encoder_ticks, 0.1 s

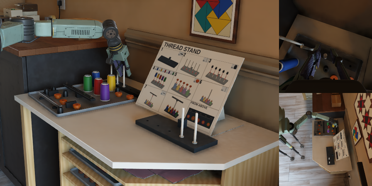R joints -47 90 92 78 113 68 130, 942 117 93, 48 13 -87, 25 -97 0, 30. Torso joints 603. Base. Camera -231 -1182 538, 67 68 -30, 72 -69 2
1511,3068,3093,2936,3330,2819,3524,30,603,0,0,2048

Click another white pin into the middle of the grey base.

1511,3068,3093,2936,3330,2819,3524,0,603,0,0,2048
